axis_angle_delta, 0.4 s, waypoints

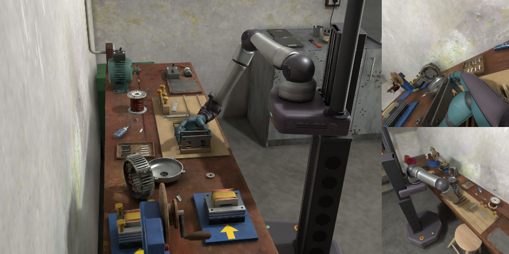R 444 -38 79, -18 96 -22, 97 20 10, 96, tips 13 -19 119, 20 115 119, 4 114 120, -13 112 119, -28 109 99. Base. Camera 387 1650 994, 4 -89 -46, -100 -5 2

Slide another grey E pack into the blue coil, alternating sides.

position: 0.0 0.0 0.4; rotation: -0.08 -0.29 0.95 0.1; thumb: 0.3 0.9 0.3; index: 0.1 -0.9 0.4; middle: 0.0 -0.2 0.1; ring: 0.0 -0.3 0.1; little: 0.0 0.0 0.0
base: 0.0 0.0 0.0
